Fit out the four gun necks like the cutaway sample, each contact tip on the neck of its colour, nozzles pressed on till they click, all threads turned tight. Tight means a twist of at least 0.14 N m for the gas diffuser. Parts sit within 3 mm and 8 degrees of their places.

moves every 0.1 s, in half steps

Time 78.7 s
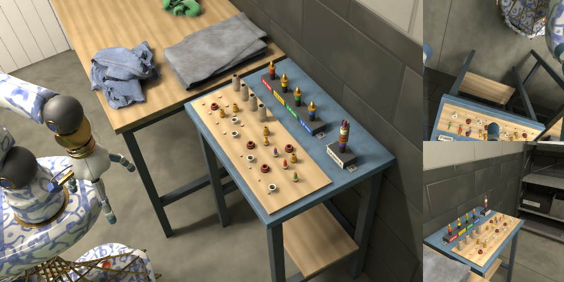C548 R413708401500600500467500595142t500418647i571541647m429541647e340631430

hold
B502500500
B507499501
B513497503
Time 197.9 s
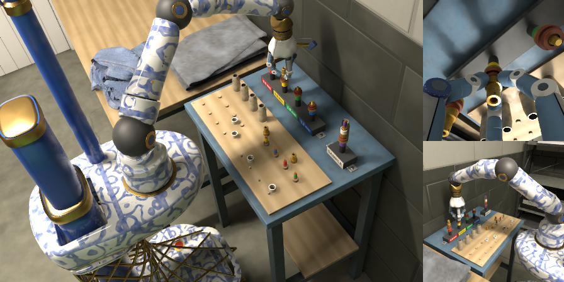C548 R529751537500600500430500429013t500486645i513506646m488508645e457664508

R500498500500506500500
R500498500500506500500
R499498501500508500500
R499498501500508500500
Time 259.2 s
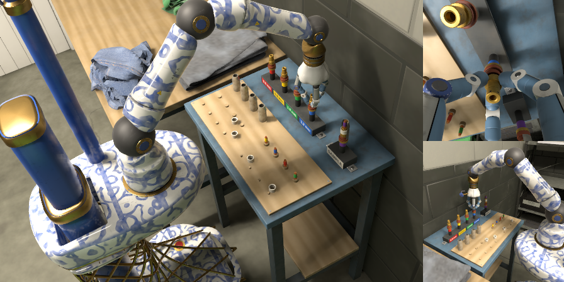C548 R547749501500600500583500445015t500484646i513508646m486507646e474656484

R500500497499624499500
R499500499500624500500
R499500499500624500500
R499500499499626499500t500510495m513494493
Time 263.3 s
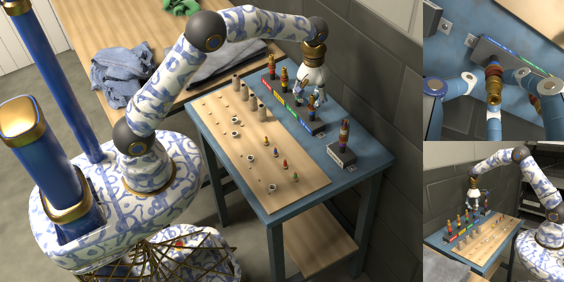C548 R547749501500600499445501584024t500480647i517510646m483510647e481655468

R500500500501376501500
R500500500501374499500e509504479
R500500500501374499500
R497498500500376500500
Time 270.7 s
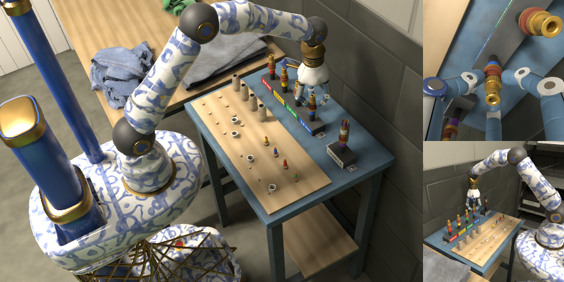C548 R547750502500600500582500557023t500480647i517509646m483510647e476656478

R501500499501374501500
R500500500501376501500
R500500500500376500500
R500500500500376500500
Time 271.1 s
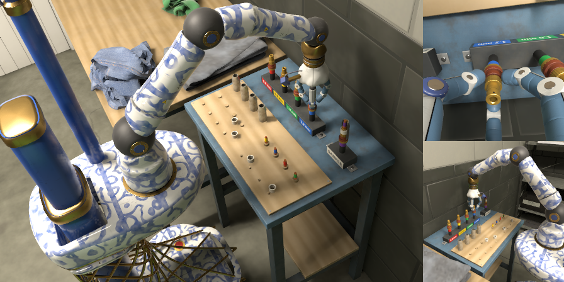C548 R547750502500600500507500600023t500480647i517509646m483510647e479655472

R499498499500376500500
R499500499500376500500
R500500500500374500500
R500500500501374501500
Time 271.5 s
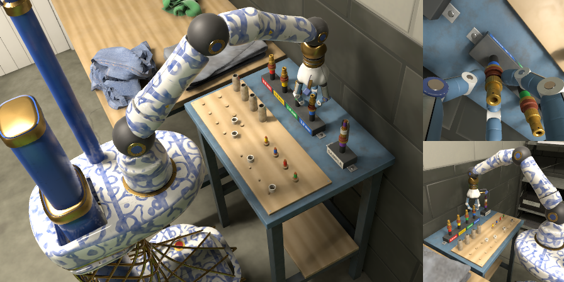C548 R547750501500600499434501575023t500480647i517509646m483510647e482656466

R500498500501376501500
R499498499501376499500
R500500500501374499500
R500500500500374500500
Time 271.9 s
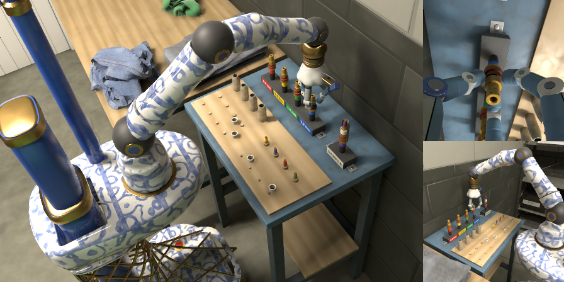C548 R547750501500600500401500484023t500480647i517509646m483510647e484657460

R500500500501402501500
R500500500501450501500
hold
hold
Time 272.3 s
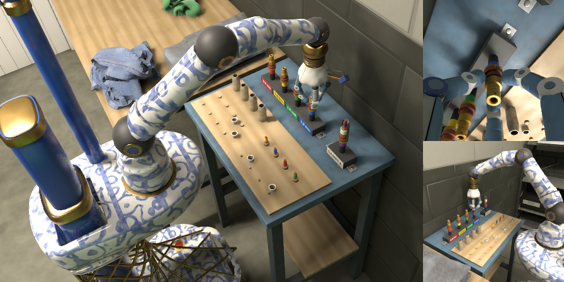C548 R547750501500600500412499453023t500480647i517509646m483510647e486659458

hold
Rt500506500i496498501m505497500
hold
Ri496498500m505496499
Rt500500499i495497499m501499499
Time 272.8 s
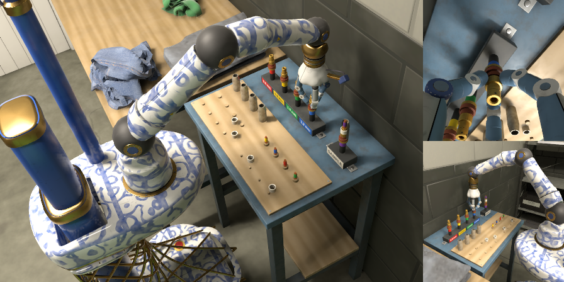C548 R547750501500600500412500453017t500484647i515508647m486509648e486659458

Rt500505497i494497497m507496496
Rt500510495i489494494m512493493
Rm512493494
hold
R499498499500522500500
R500498500499562499500
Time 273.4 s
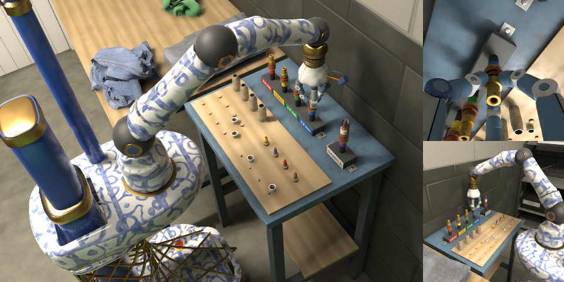C548 R547750501500600500407500463015t500485646i514507647m487508647e486658458

R499498501499596499500
R499498501500614500500
R500498500500622500500t500510495i488494493m512491493
R500498500499624501500t500511495i486493492m513490492
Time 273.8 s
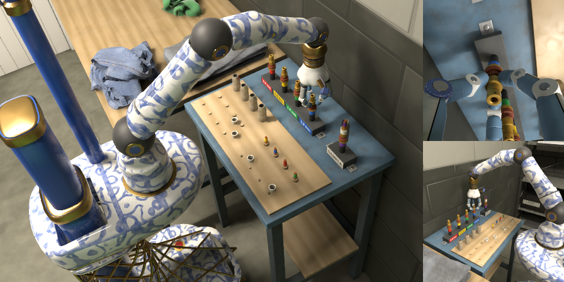C548 R547750501500600500410500543015t500485646i514507647m487508647e483657463

R500498500499626501500t500512495i485493492m514490492
R500498500500626500500i486493492
R500498500499624499500
R500498500499624499500
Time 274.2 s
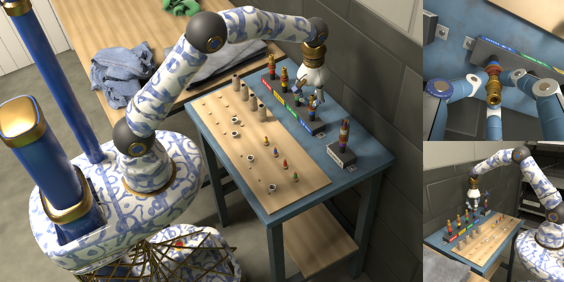C548 R547750501500600500477500597015t500485647i514507646m487508647e481656468

R500498500500626500500
R500498500500626500500
R500498500499626501500
R500498500500624500500
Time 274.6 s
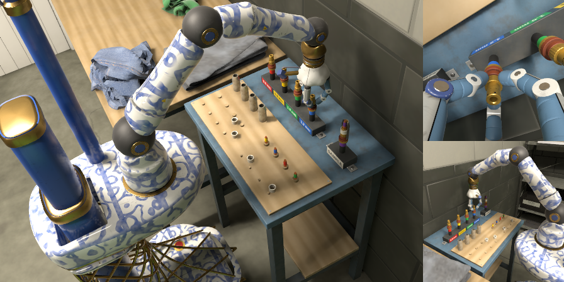C548 R547750501500600500562500578015t500485647i514507646m487508647e478655474

R500498500500624500500
R500498500500624500500
R500498500500624500500
R500498500499626499500
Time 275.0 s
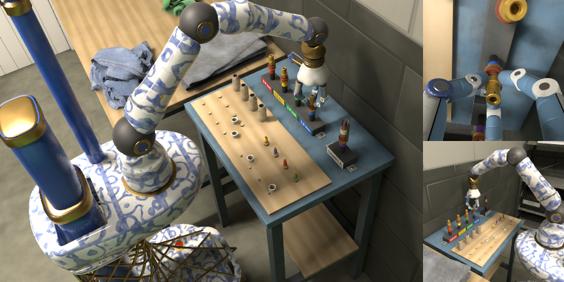C548 R547750501500600500599500512015t500485647i514507646m487508647e476656479

R500498500499626499500
R500498500500624500500
R500498500501624499500
R500498500500624497500
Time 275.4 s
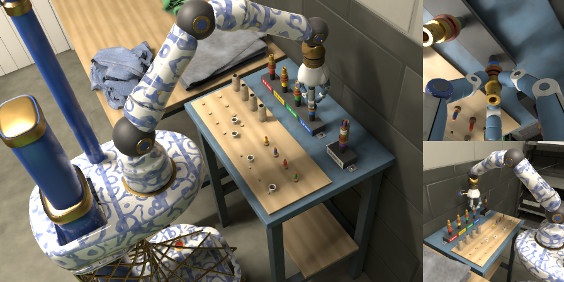C548 R547750502500600500563500422015t500485647i514507646m487508647e474657485

R500498500499626499500
R501498499500626500500
R501498499500624500500t500512494m513489491
R500498500499624499500e487514534
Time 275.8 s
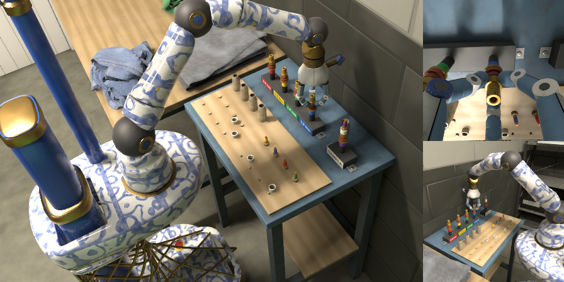C548 R547750502499600500478500402015t500485647i513507646m487508647e472659490

R500498500499624499500
R500498500500624497500
R500498500501626499500
R500498500500626500500
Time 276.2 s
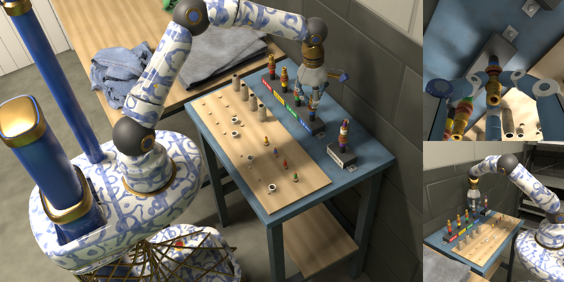C548 R547750502500600500410500457015t500485647i513508646m487507647e470662497

R500498500500598500500
R500496500499550499500
hold
Rt500510495i488494494m512492493
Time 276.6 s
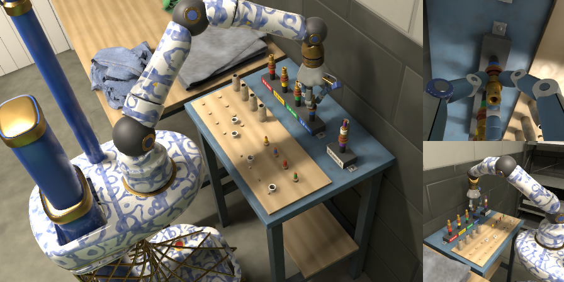C548 R547750502500600500401500488015t500485647i513508646m487508647e469664500

R500498500500500500500t500508496i491495495m510493495
hold
Rt500504498i495497497m505496497
Rt500501500i499500500m500499500
R500498500500484500500t500499500i501500500m499500500
R500498500500460500500t500498500i501501500m499500500
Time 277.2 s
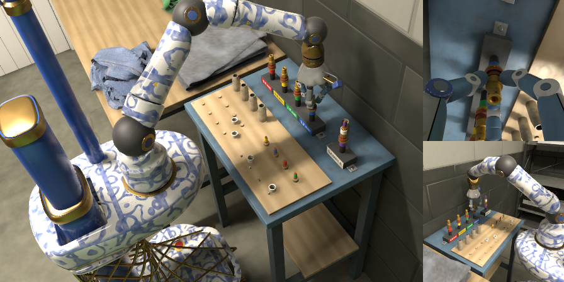C548 R547750502500600500402500481018t500484647i515509647m485508648e469664500

R500498500500428500500t500498499i501501499m498501499
R500498500499400501500t500497499i502501499m498501499
R499500499499382501500i503501499m498502499
R499500499500376500500t500498500i502500500e506486476
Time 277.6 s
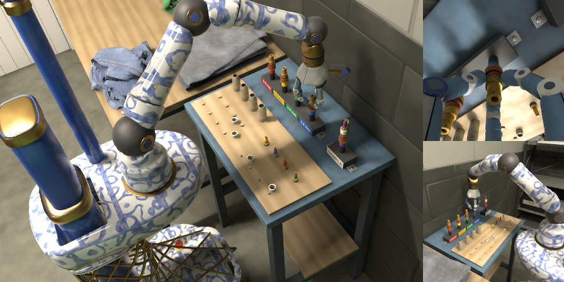C548 R547750502500600499431500428022t500481646i517510646m483509647e470661495

R499500499501376501500m499501500
R500500500500376503500
R503498500500376500500i499500500
R500500500500374500500
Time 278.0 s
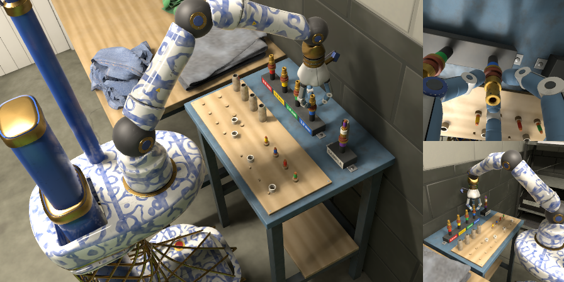C548 R547750502500600500524500403024t500480646i518510646m483510646e472659490

R499498499500374500500
R500500497500376500500
R500500500501376501500
R500500500500376503500
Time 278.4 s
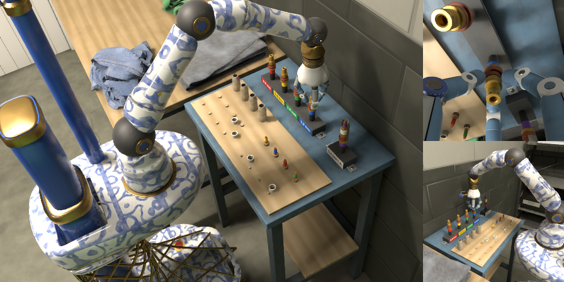C548 R547750501500600500586500449024t500480646i517510646m483510646e474656483

R500500500499376501500
R500500500500376500500
R500498500501374501500
R500498500501374501500
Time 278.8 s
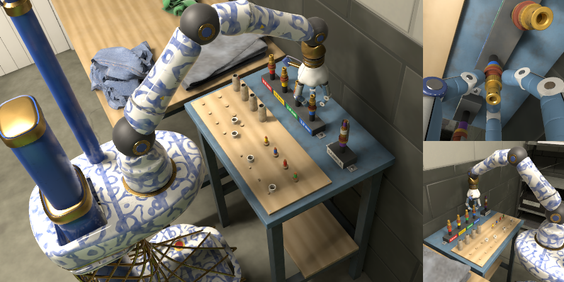C548 R547750501500600500589500546024t500480646i517510646m483510646e477656477

R500500500500376500500
R500500500500376500500
R500500500500376500500
R500500500501376501500
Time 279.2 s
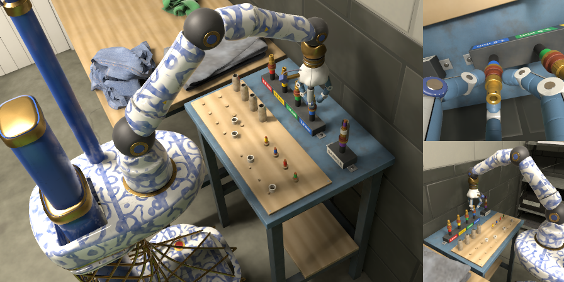C548 R547750502500600500520500598024t500480646i517510646m483510646e479655472

R499500499501376501500
R499500499500376500500e509500479
R500500500500376500500
R499500501500374500500
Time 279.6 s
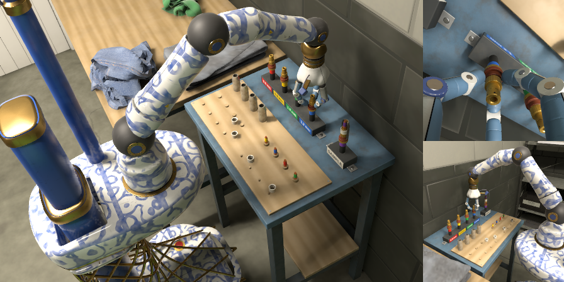C548 R547750502500600500436500577024t500480646i517510646m483510646e482656467

R500500500501376499500
R500498500501376499500
R500498500500376500500
R500500500500374500500
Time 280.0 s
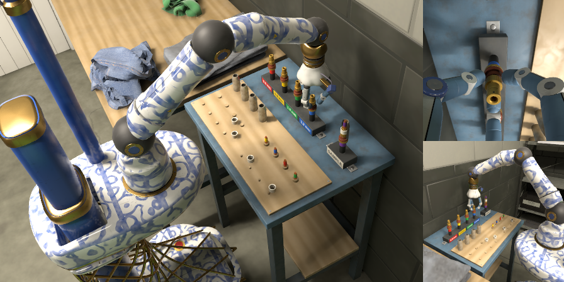C548 R547750502500600499400500498024t500480646i517510646m483510646e484657461

R500500500501402501500
R499500499501450501500
R500500500500486500500
hold
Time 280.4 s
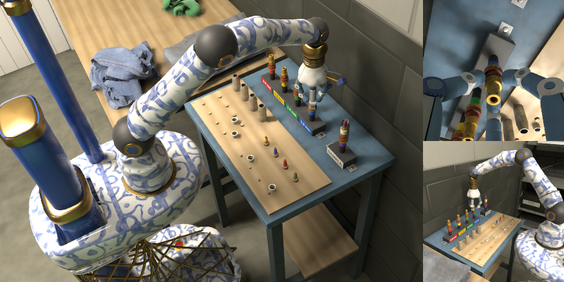C548 R547750501500600500407500464024t500480646i517510646m483510646e486658458

hold
Rt500504500i496498500m504498500
hold
Rt500504500m504497500
Ri501500500m502499500
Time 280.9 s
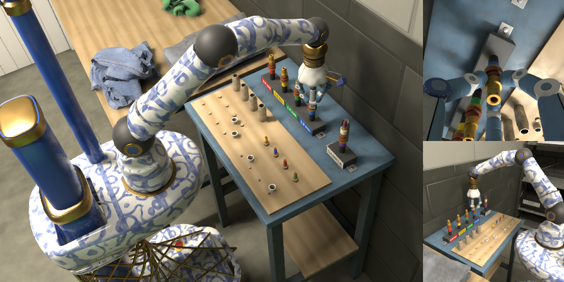C548 R547750501500600500406500465017t500484646i514508646m486508647e486658458

Rt500503499i496498498m504497498
Rt500506497i492495496m508495495
Rt500507496i490494495m510495494
Rt500505497i493496496m507496496
R500498500500522500500
R500498500500560500500
R500498500500594500500t500506498i493496497m508496496
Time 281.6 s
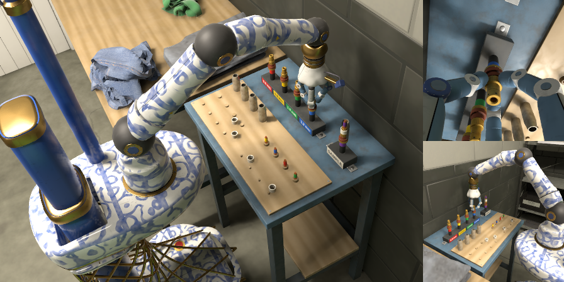C548 R547750501500600500403500475016t500484646i514508646m486509646e485658459

R500498500500614500500i491496496m509494495
R500498500500622500500t500507497i490496495m509493495
R500498500500624500500i489496495
R500500500499624501500
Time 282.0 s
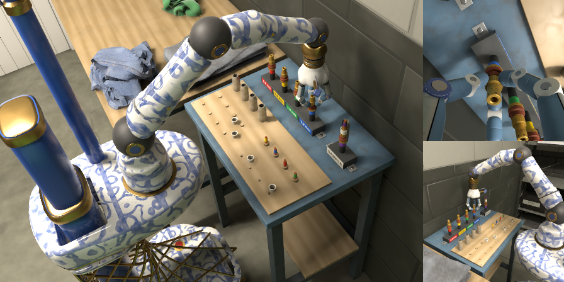C548 R547750501500600500415500553015t500485646i514507646m487509646e483656464

R500500500499626501500
R500498500500626500500
R500498500499624499500
R500500500499624501500
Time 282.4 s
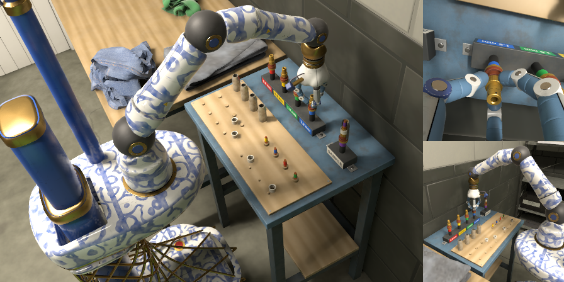C548 R547750501500600500489500599015t500485646i514507646m487509646e480655470

R501500501499626501500
R500500500500626500500
R500498500499624499500
R500498500499624499500i489498495m508492495
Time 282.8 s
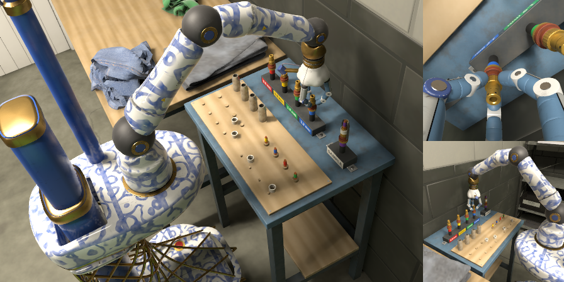C548 R547750501500600500578500562015t500484646i514507646m487509646e478655475

R500500500500626500500
R501500499500626500500e485504533
R501498499500624500500
R500498500499624499500
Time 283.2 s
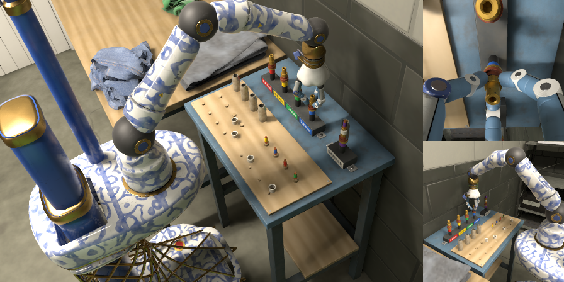C548 R547750502500600500597500477015t500484646i513508646m486508646e475656482

R500500500499624499500
R500500500499626499500i491496496
R500498500501624499500
R500498500501624499500
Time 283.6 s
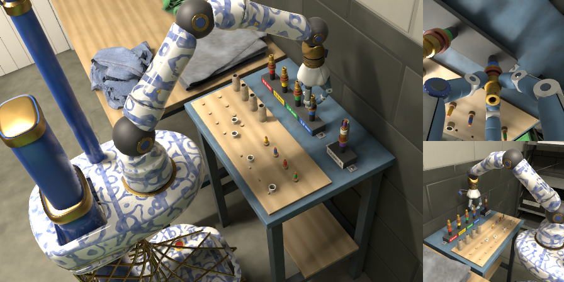C548 R547750502500600500553500415015t500484646i512508645m486507646e473658488

R500500500500624500500
R500500500499598499500
R500498500499550499500i492495496m509494495
R500498500500516500500
